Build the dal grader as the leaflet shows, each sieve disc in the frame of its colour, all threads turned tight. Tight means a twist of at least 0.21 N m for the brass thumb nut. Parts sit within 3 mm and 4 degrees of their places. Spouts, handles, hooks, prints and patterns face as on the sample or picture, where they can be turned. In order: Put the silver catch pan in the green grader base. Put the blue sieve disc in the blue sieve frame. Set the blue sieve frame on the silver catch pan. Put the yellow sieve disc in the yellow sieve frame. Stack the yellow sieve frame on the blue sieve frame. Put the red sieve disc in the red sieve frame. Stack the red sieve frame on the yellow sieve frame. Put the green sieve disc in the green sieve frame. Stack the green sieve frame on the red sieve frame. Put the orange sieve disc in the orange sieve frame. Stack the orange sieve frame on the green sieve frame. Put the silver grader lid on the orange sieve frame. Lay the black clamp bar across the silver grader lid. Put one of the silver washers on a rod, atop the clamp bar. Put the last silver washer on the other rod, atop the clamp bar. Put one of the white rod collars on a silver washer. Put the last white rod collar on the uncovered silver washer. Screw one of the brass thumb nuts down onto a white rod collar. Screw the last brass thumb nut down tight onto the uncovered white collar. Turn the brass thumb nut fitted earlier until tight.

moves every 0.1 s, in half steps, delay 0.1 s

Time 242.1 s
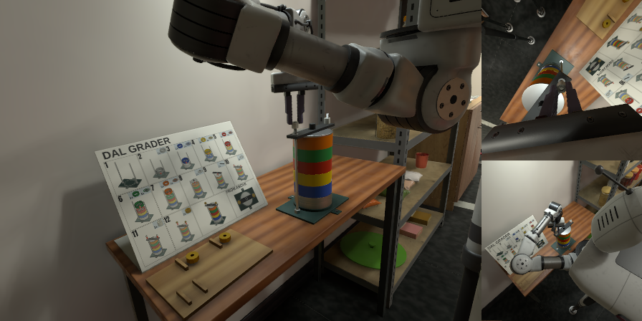C518 R534534428500600500400500497016e491481349

R500514500
R500510500
hold
hold
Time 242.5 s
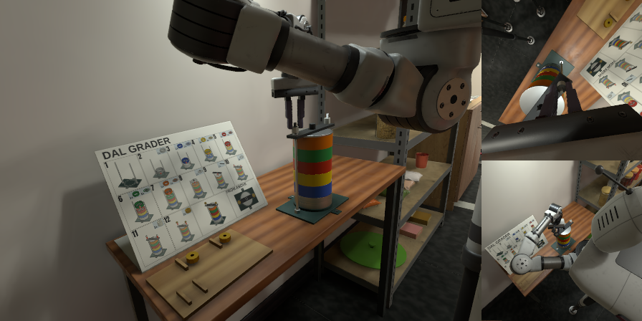C518 R535537428500600500400500497016e491481349

R500500500
hold
hold
R500500500500500500525
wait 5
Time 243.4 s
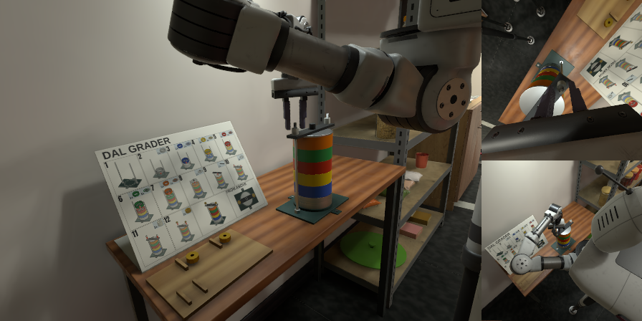C518 R535537428500600500400500497041e491482349

hold
hold
R500494500
R500482500
R500464500
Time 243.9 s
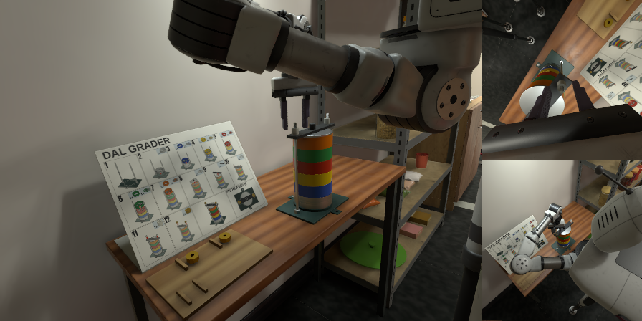C518 R535535428500600500400500497041e491481349

R500442500
R494448494500492500500
R481476489500476500500e514482473
R471500484500466500500e508498467
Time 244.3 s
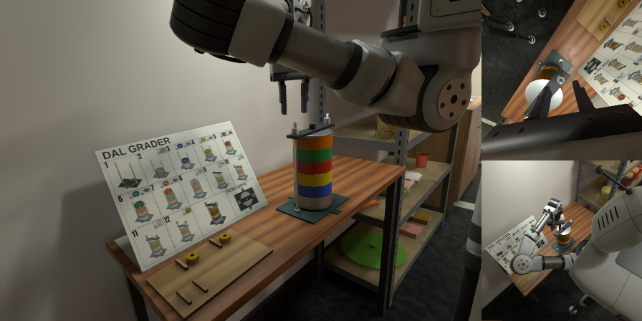C518 R533526427500600500401500489041e493477346

R467510482500464500500e496524472
R467516482500464500500e494530474
R469518484500464500500e502516470
R469518484500464500500e510502467
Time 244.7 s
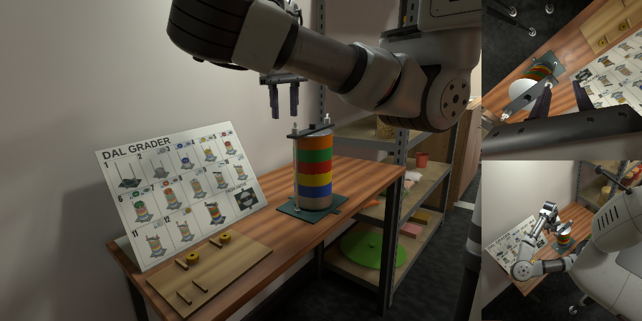C518 R526529423500600500407500462041e493482339

R469518482500464500500
R469518482500464500500
R469518484500464500500
R469518484500464500500
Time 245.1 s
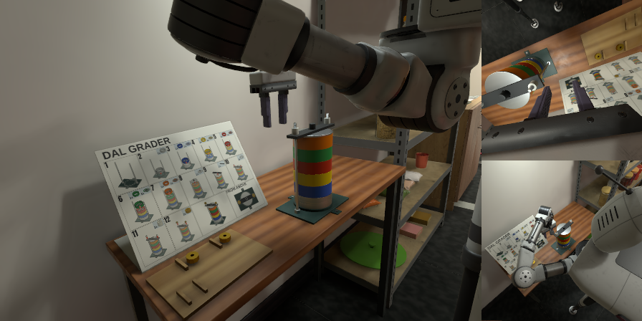C518 R519533419500600500421500439041e495482332

R469518482500464500500
R469518482500464500500e516494471
R469518484500464500500
R469518484500464502500
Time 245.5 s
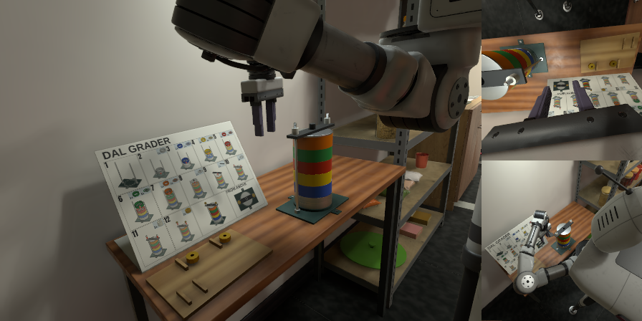C518 R512537416500600500441500419041e498482326

R467518482500464502500e509508477
R469518482500464500500e499528480
R469518482500464500500e497532482
R469518484500464500500
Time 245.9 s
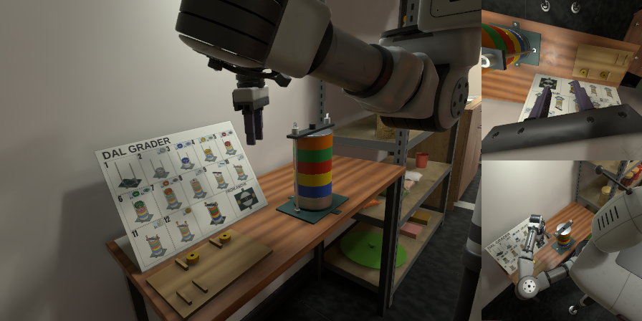C518 R505541412500600500465500406041e499486322

R469518484500464500500
R469518482500464500500
R469518482500464500500
R469518482500464500500
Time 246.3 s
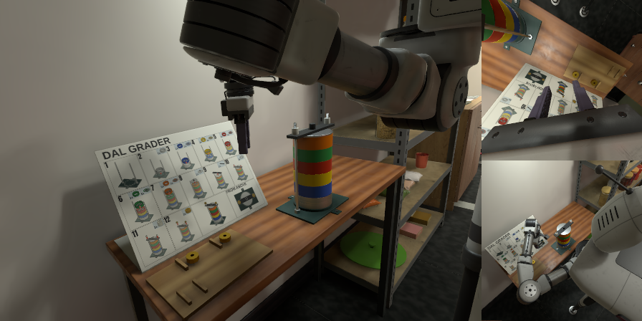C518 R498544408500600500492500400041e501487318

R469518484500464500500e511494487
R469522484500464502500
R469528482500464502500
R469538482500464500500
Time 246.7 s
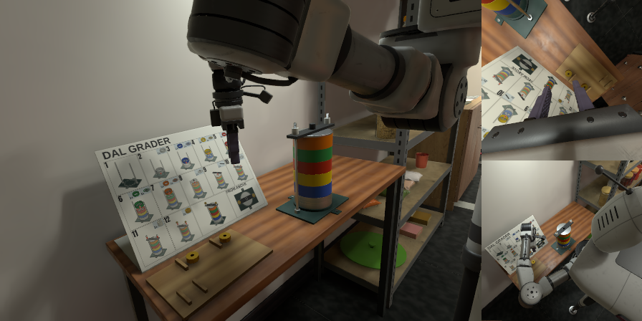C518 R492549405500600500519500402041e503487315

R469550482500464500500
R471568484500466500500
R473588486500468500500e492530499
R477600489500474502500
